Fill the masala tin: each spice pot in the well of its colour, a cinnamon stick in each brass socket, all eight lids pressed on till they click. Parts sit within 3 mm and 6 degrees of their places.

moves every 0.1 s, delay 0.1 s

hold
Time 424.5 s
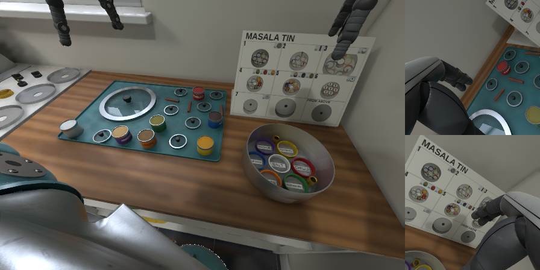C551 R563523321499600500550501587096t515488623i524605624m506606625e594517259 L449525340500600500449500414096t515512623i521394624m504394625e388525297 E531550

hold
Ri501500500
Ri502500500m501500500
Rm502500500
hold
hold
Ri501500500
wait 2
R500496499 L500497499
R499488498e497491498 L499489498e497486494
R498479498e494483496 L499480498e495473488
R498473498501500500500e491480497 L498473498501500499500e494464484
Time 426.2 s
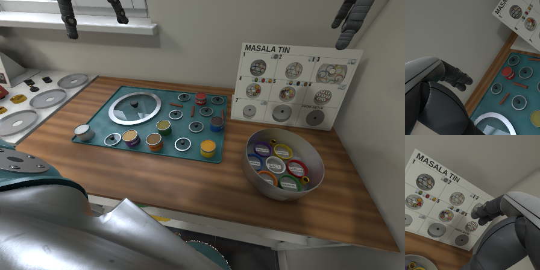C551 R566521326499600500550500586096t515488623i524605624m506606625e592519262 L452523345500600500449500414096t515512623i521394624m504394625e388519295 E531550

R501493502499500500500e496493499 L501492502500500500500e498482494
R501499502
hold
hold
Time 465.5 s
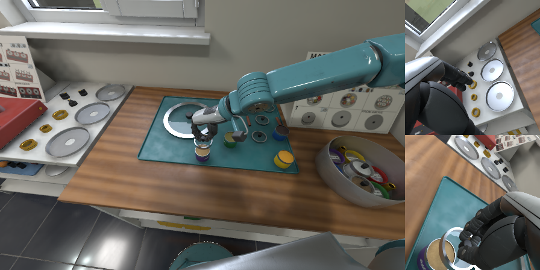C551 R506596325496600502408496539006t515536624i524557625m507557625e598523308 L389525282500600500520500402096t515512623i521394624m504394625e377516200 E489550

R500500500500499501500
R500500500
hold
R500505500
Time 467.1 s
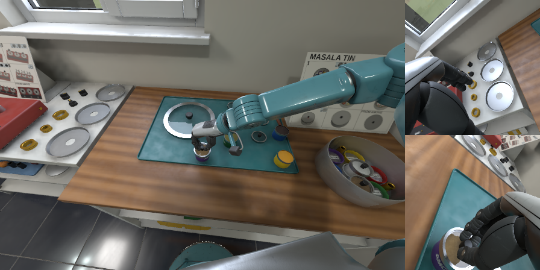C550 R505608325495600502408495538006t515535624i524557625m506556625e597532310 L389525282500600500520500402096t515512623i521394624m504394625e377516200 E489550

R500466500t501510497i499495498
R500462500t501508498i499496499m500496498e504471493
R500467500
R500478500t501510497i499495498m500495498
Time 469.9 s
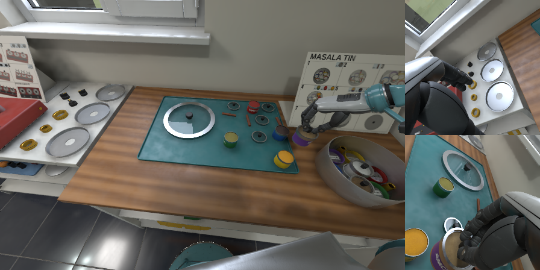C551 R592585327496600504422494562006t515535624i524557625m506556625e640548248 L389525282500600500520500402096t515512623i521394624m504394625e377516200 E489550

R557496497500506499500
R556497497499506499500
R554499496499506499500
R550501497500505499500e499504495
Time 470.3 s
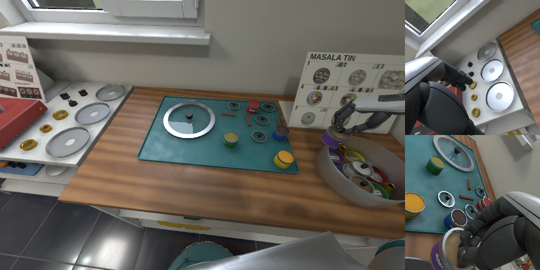C551 R615583325496600504427494568006t515535624i524557625m506556625e639553241 L389525282500600500520500402096t515512623i521394624m504394625e377516200 E489550

R540505498500505499500
R527508499
R514506499
R505502500500501499500
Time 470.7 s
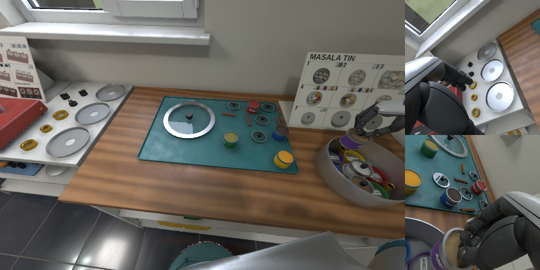C551 R630586324497600505431495572006t515535624i524557625m506556625e639554239 L389525282500600500520500402096t515512623i521394624m504394625e377516200 E489550

hold
hold
R499513501499500500500
R499527501499500501500
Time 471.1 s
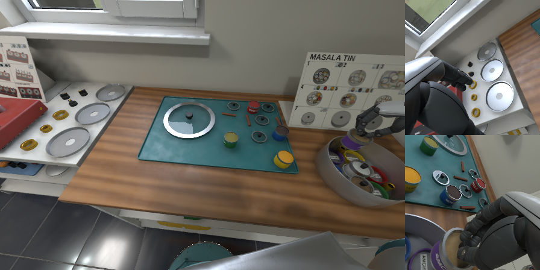C551 R631587324497600505431495572006t515535624i524557625m506556625e639554239 L389525282500600500520500402096t515512623i521394624m504394625e377516200 E489550

R500536500499500501500e499505498
R500536500e499506499
R500530500e499506500
R500521500e499504500
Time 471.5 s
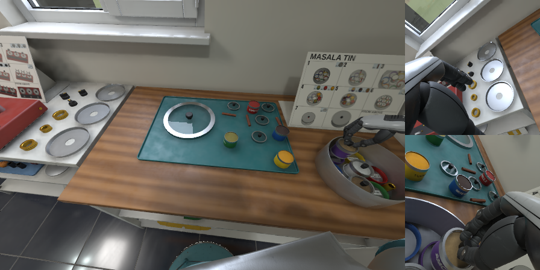C551 R630601324496600503431495572006t515535624i524557625m506556625e639555238 L389525282500600500520500402096t515512623i521394624m504394625e377516200 E489550

R500515500500500500500e499503500
R500512500
R500508500
hold
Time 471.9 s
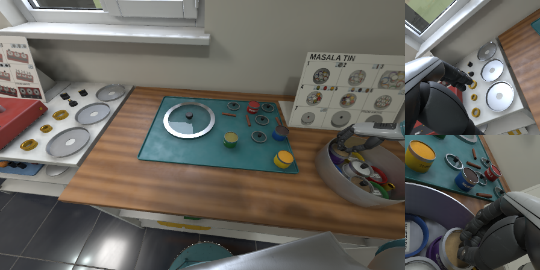C551 R630607324496600503431495573006t515535624i524557625m506556625e638557239 L389525282500600500520500402096t515512623i521394624m504394625e377516200 E489550

hold
R500501500
hold
R500502500t500506498i499497499m500498499
Rt500501500i500501500m500499500
Rt500499500m500501500
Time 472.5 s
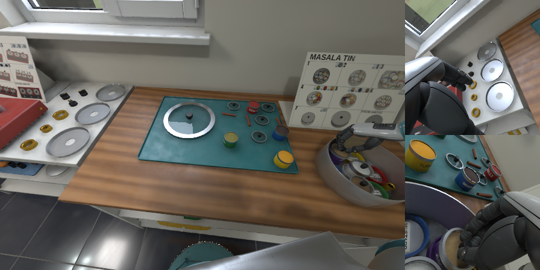C550 R630607324496600503431495573007t515535624i523556625m506556624e638557238 L389525282500600500520500402096t515512623i521394624m504394625e377516200 E489550

Rt500499500i500502500m500502500
R500495500t500498500i500502500m500503500
R500483500t500498500i500503500m500504500
R497475501t500494500i500507500m500508500
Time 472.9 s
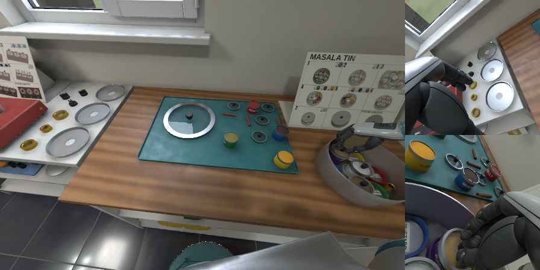C551 R630606324496600503431495573012t515532624i524559625m506558625e638557238 L389525282500600500520500402096t515512623i521394624m504394625e377516200 E489550

R492475503t500496500
R482481507500499500500m500505501
R469488513
R459495517500499500500e501495514
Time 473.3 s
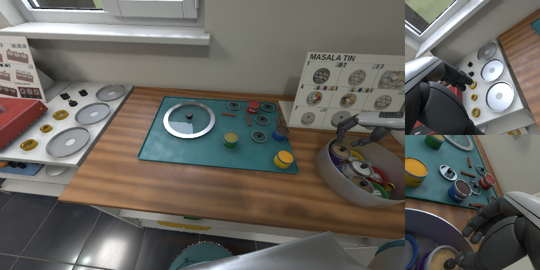C551 R625597326497600503431495572023t515528624i524565625m506565625e639554239 L389525282500600500520500402096t515512623i521394624m504394625e377516200 E489550

R454501519500498500500
R452504519
R451506519500498500500
R451507519
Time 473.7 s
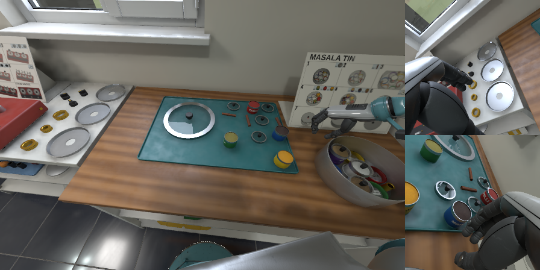C551 R606598334497600502429496571023t515528624i524566625m506566625e639551247 L389526282500600500520500402096t515512623i521394624m504394625e377516200 E489550

R451507519501498500500
R450507518
R450507518501498501500
R451507517501498501500e487487539 Le500501500
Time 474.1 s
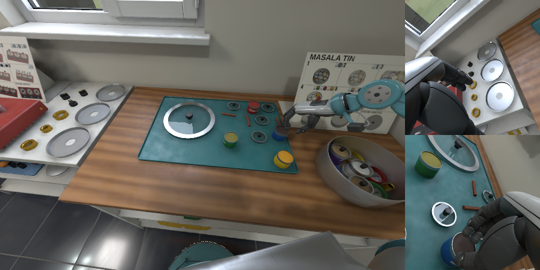C551 R585600342497600503428496569023t515528624i524566625m506566625e638542261 L389526282500600500520500402096t515512623i521394624m504394625e377516200 E489550

R453508515500498500500e485493537
R460510511500498500500e486496531
R471511508e487496525
R484510504
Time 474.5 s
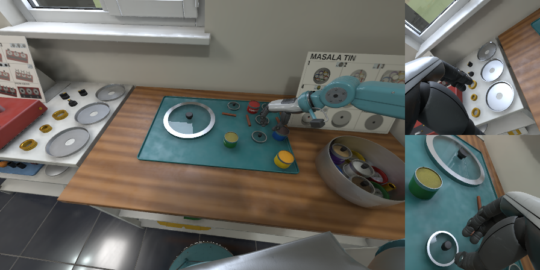C551 R568603347497600502426496567023t515528624i524566625m506566625e632537276 L389525282500600500520500402096t515512623i521394624m504394625e377516200 E489550

R494505502
hold
hold
hold
hold
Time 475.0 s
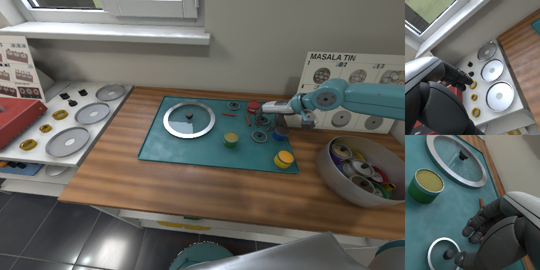C551 R565605348497600503426496567023t515528624i524566625m506566625e630536280 L389525282500600500520500402096t515512623i521394624m504394625e377516200 E489550

R500509500
R501518500500499501500
R501522500
R500519500
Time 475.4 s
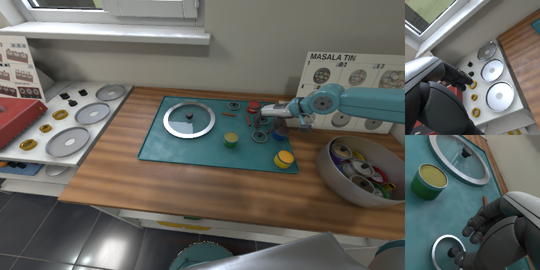C551 R565610348496600503425495566023t515528624i524566625m506566625e629537281 L389525282500600500520500402096t515512623i521394624m504394625e377516200 E489550

R500515500
R500512500t500503500i500498500m500497500
R500508500t500505500i500496500m500495500
Rt500505500i500496500m500495500
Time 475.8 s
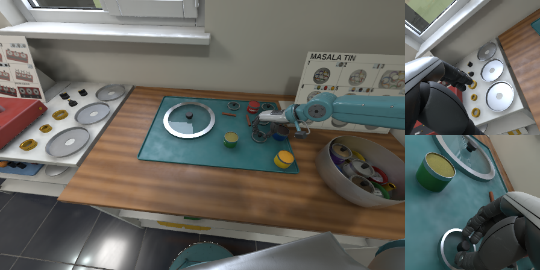C551 R565616348496600503425495566021t515529624i524565625m506564625e628539283 L389525282500600500520500402096t515512623i521394624m504394625e377516200 E489550

R500501500t500504500i500495500m500495500
Rt500504500i500495500m500495500
Rt500504500i500495500m500495500
Rt500504500i500495500m500494500
